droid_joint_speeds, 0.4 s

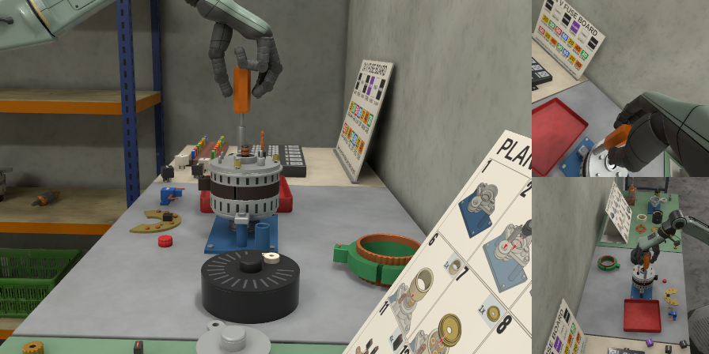R joints 14 12 109 -3 -84 5, 620 -130 257, 0 0 -100, 94 -34 0, 34, tips 19 29 148, 31 83 150, 8 82 150, -13 48 80. Torso joints 817. Base. Camera 238 -950 323, 45 86 -25, 89 -46 2

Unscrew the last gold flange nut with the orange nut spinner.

[-0.37, 0.13, -0.19, -0.97, -0.39, 1.50, 0.71, 0.000, 0.000, 0.000, 0.000, 0.000, 0.000, 0.000, 0.000, 0.000, 0.000, 0.000, 0.000, 0.000, 0.000, 0.000, 0.000]
